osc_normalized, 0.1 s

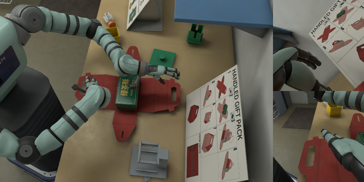R 343 140 107, -62 -25 -74, -9 96 -26, 25, tips 47 87 62, 23 121 81, 3 129 86. L 648 356 117, 61 25 -75, -69 -28 -66, 63, tips 13 -1 106, 18 -75 106, 3 -78 105. Base. Camera 820 -264 1090, -24 45 -86, 89 45 -2

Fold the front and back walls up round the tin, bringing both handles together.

[-0.004, -0.070, -0.027, 0.041, -0.088, 0.013, 0.37, 0.000, 0.000, 0.000, 0.000, 0.000, 0.000, 0.000, 0.000, 0.000, 0.013, 0.006, -0.017, -0.042, 0.097, 0.000, -0.26, 0.000, -0.012, 0.002, 0.000, 0.033, 0.001, 0.000, 0.023, 0.000, 0.000, 0.000, 0.000]
